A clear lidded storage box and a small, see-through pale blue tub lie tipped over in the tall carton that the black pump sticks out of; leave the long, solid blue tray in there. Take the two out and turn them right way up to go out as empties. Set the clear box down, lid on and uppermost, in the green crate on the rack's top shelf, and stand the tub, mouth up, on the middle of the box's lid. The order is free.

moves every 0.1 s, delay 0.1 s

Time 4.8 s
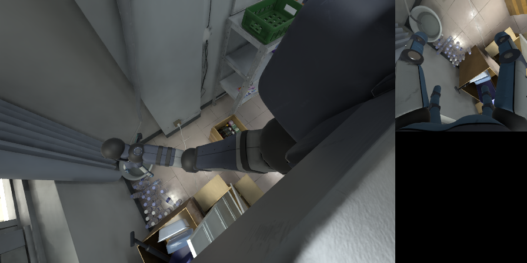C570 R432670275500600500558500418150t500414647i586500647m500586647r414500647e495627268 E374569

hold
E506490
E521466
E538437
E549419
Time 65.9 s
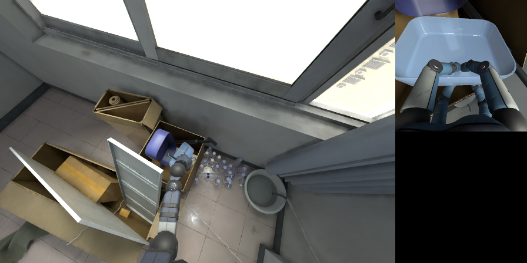C567 R482715294507591540597485517024t500489643i509499643m500529643r488503645e472640205 E534566

R500480500e500480500
R500476500e500480499
R500474500e500480499
R500476500r513494492e500480499
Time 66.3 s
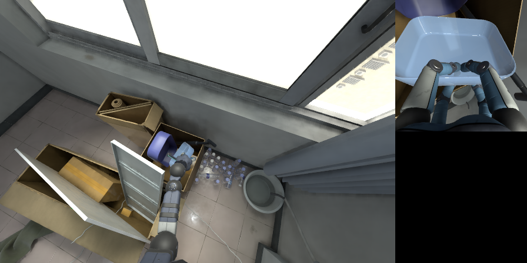C567 R482714294507591540597485517024t500489643i508499643m500529643r488503645e472640205 E534566

R500479500i492504496e500480500
R500480500r514494492e500480500
R500480500e500480500
R500481500e500480500
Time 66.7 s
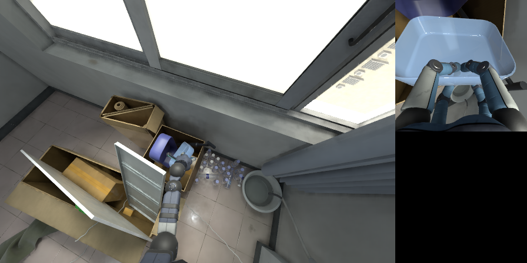C567 R482713294507591540597485517024t500489643i508499643m500529643r488502645e472640204 E534566

R500480500e500480500
R500480500e500480500
R500479500i492505496e500480500
R500480500r514493491e500480500
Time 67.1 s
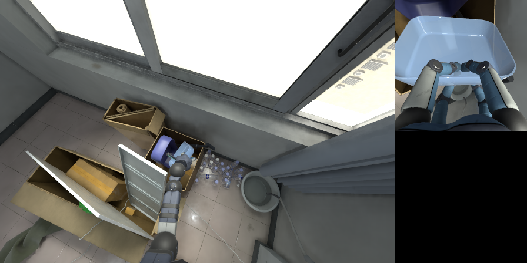C567 R482714294507591540597485517024t500489643i508499643m500529643r488502645e472640204 E534566

R500481500e500480501
R500480500r514493492e500480500
R500479501t500501499e500480500
R500480500e500480500
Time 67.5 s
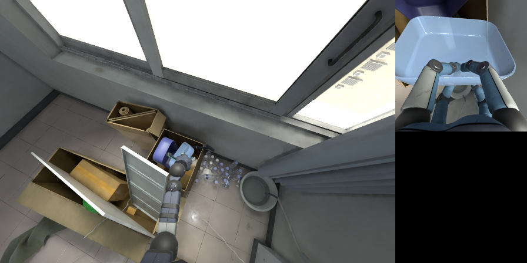C567 R482714294507591540597485517024t500489643i508499643m500529643r488502645e472640204 E534566

R500480500r514493491e500480500
R500480500t500501500i493506496e500480500
R500479500e500480500
R500480500r514492491e500480500
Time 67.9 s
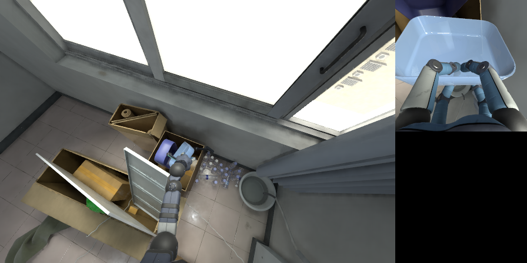C567 R482714294507591540597485517024t500488643i508499643m500529643r488502645e472640204 E534566

R500481500e500480500
R500481500e500480500
R500479500e500480500
R500480500e500480500
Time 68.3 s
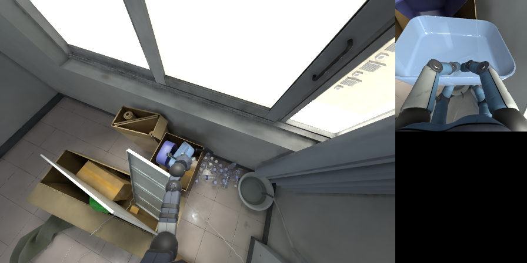C567 R482714294507591540597485517024t500488644i508499643m500529643r488502645e472640204 E534566

R500480500e500480500
R500479500i493507496r515492491e500480500
R500479500e500480500
R500480500e500480500
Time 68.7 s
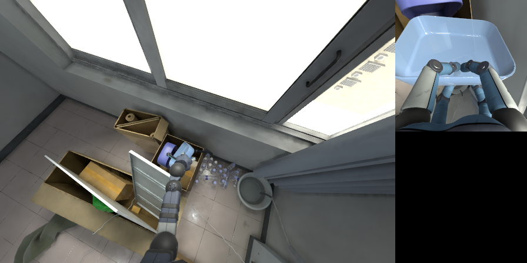C567 R482714294507591540597485517024t500488644i508499643m500529643r488502645e472640204 E534566

R500482500e500480501
R500485500e500480502
R500488500e500483502
R500492500e500490501
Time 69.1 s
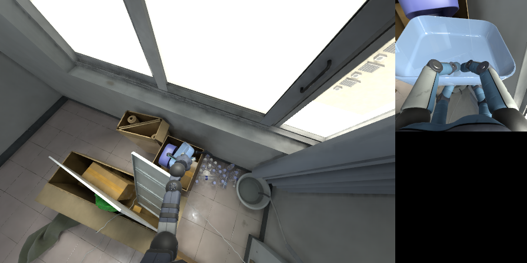C567 R482715294507591540597485517024t500488644i508499643m500529643r488502645e472640205 E534566

Re500496500
hold
Ri493508496
hold
hold
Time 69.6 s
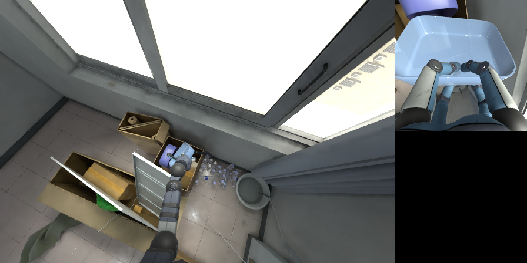C567 R482716294507591540597485517024t500488643i508500643m500529643r488502645e472640205 E534566

R503483511505506502500
R506467521510511505500
R507461524511512506500
R507462521511512507500
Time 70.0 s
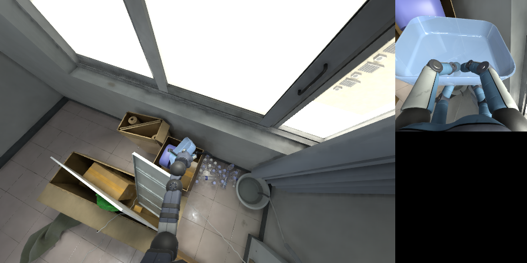C567 R483706300507588548599489505024t500488643i508500643m500529643r488502645e472640205 E534566

R506461520511512507500
R507460518511512507500
R507459517512512507500
R507459515512511507500
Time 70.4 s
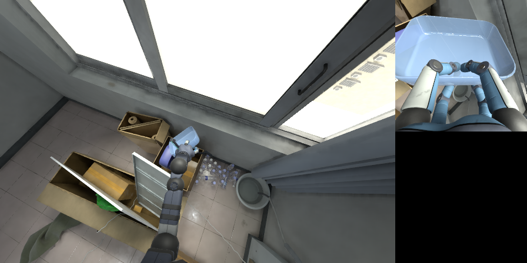C567 R486688309509579560599500485024t500488643i508500643m500529643r488502645e473640205 E534566

R507458513512511507500
R508457511512511508500
R507457509512510508500t499500500
R507456507512510508500t499500500
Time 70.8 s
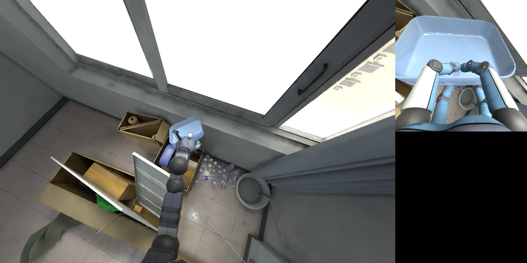C567 R490669315511568572594516470024t500488643i508500643m500529643r488502645e473640205 E534566

R507456505512509509500t499500500
R507455503513509509500t499501500
R507455501513509509500t499501500
R506456499512508509500t499501500
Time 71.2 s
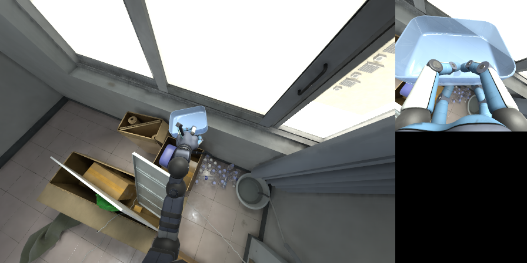C567 R493649317514556582586534462025t500488644i508500643m500529643r488502645e474640205 E534566

R507455497513508509500t499501499
R506455495513508510500t499501499
R505456493513507510500t499501499
R505458492512506509500t499500500i494508497
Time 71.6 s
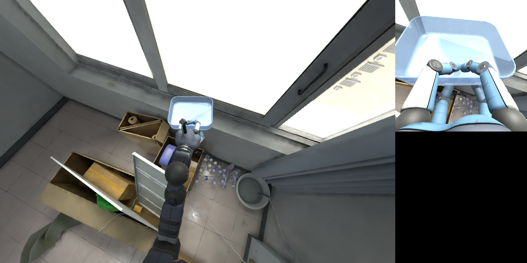C567 R495631316517543588576551460024t500488643i508500643m500529643r488502645e474640205 E534566

R503475494508504506500t499500500
R501491499t499500500
Rt499501500
Rt499501500
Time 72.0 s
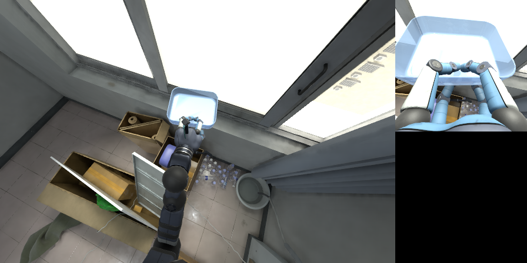C567 R497619313519534592568563463025t500488644i508500643m500529643r488502645e474640205 E534566

Rt499501500
Rt499501500 B497498500
Rt499501500 B493496499
Rt499501500 B488493497
R500500500t499501499 B483490496
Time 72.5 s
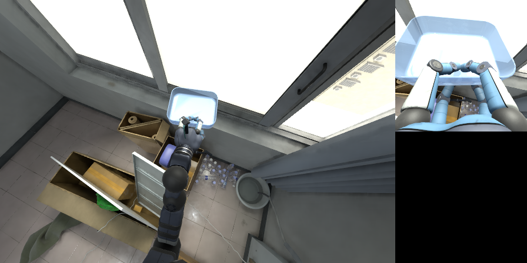C567 R497619314519534592568563463025t500488644i508500643m500529643r488502645e474640205 E534566

Rt499501499 B479486496
Rt499500499 B474483495
Rt499500500 B470481494
Rt499500500 B466479493
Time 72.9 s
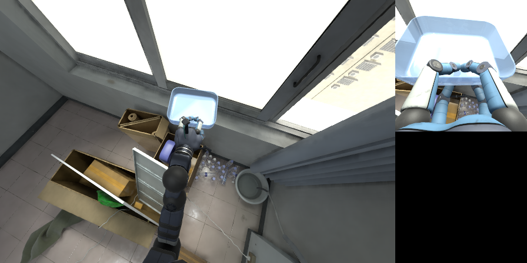C567 R497619314519534592568563463025t500488643i508500643m500529643r488502645e474640205 E534566

Rt499501500 B462477492
Rt499501500 B458474491
Rt499501500 B454472491
Rt499501500 B451470490
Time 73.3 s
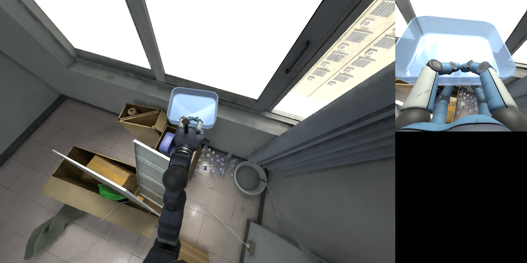C567 R497620314519534592568563463025t500488644i508500643m500529643r488502645e474640202 E534566

Rt499501500i494507497 B449468490
Rt499501499 B446467489
Rt499501499 B444466489
Rt499501499 B442464488
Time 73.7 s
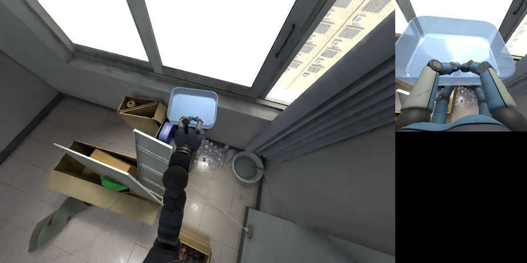C567 R497619314519534592568563463025t500488644i508500643m500529643r488502645e474640205 E534566

Rt499500500 B441463488
Rt499500500 B439463488
Rt499501500 B439463487
Rt499501500 B438462487
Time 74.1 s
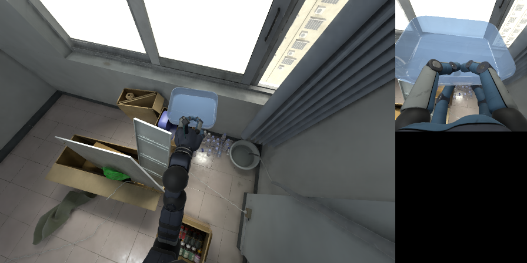C567 R497620314519534592568563463025t500488644i508500643m500529643r488502645e474640201 E534566

Rt499501500 B438462488
Rt499501500 B439463488
Rt499501499 B440463488
Rt499501499 B441464488
